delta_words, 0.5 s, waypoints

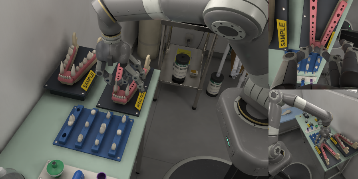R -34 643 705, 7 100 1, 99 -7 -9, 4, tips 0 -15 176, 30 94 176, 0 12 178, -30 94 176. Base. Camera 746, 3 70 72, 100 -5 0

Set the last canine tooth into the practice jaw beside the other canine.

R down 11 close 4t500509496m500487494r500500500 B500500500
